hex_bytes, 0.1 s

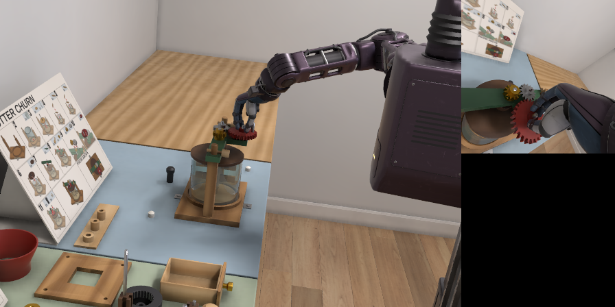R 84 500 1398, -2 100 2, -60 -3 80, 12, tips 13 27 104, 21 51 106, 5 51 105, -8 36 47, -18 35 43. Base. Camera 710, 4 38 92, 99 -10 0

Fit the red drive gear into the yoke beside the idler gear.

80D7F8805800800800FE57EE79683480984981B80382280E800800800800800800800800800
